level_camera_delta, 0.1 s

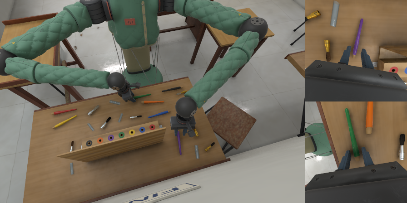R -126 790 430, 27 96 8, 27 0 -96, 34. L 140 751 196, 2 96 -28, -100 0 -4, 32. Base. Camera 807, 0 89 45, 100 0 0

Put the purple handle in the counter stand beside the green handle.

R499500500500500500466 L500500500
